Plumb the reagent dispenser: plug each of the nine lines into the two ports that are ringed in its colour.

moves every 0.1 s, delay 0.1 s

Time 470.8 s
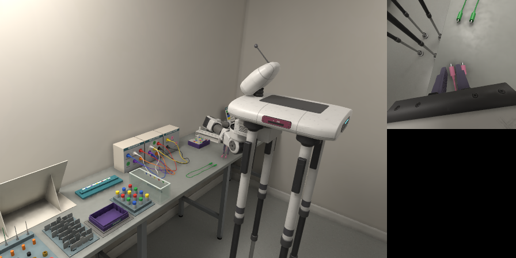C521 R575730743486579440403500524021e542655705

R500515500497499501500
R500510500499500500479
R500505500
hold
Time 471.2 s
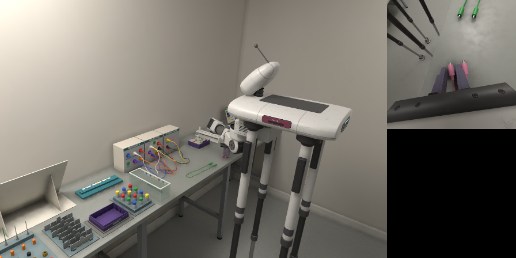C521 R575735743485576437403501523021e545658706

R500502500501500500500
hold
hold
hold
hold
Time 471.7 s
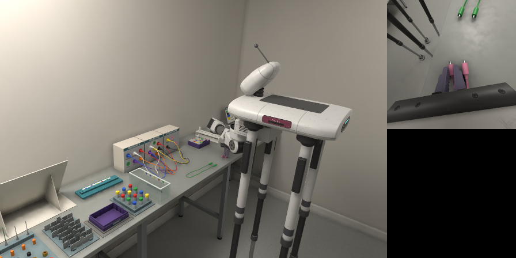C521 R575735743485577437403501523011e545658706

R499495500
R499487501
R498472504500504500500
R496460507499509500500e505473501
R491449513498518501500e514463502
